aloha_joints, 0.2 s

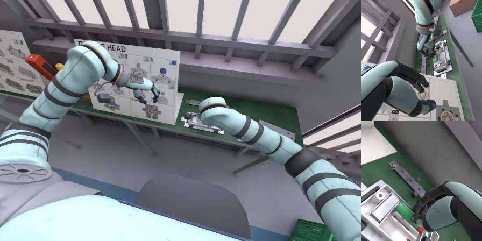R joints 52 20 -56 108 54 -121 113, 462 2 819, 0 0 -100, 100 0 0, 1, tips 13 33 103, 20 47 105, 5 47 104. L joints 28 59 -6 129 110 -97 21, 403 215 941, 0 -1 -100, -50 86 -1, 23, tips 13 -22 104, 20 -57 105, 6 -57 105. Torso joints 218. Base. Head 14 52. Camera 144 20 1322, 47 15 -87, 24 -97 -4
[0.487, 1.026, -0.111, 2.256, 1.916, -1.698, 0.369, 0.28, 0.013, -0.022, 0.104, 0.020, -0.057, 0.105, 0.006, -0.057, 0.105, 0.906, 0.354, -0.974, 1.881, 0.941, -2.112, 1.974, 0.02, 0.013, 0.033, 0.103, 0.020, 0.047, 0.105, 0.005, 0.047, 0.104, 0.218, 0.000, 0.000, 0.000, 0.245, 0.908]

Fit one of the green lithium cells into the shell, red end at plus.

[0.485, 1.030, -0.107, 2.267, 1.917, -1.698, 0.376, 0.28, 0.013, -0.022, 0.104, 0.020, -0.057, 0.105, 0.006, -0.057, 0.105, 0.882, 0.430, -0.913, 1.975, 1.000, -2.152, 1.959, 0.37, 0.013, 0.017, 0.104, 0.020, 0.062, 0.105, 0.005, 0.061, 0.105, 0.218, 0.000, 0.000, 0.000, 0.244, 0.908]
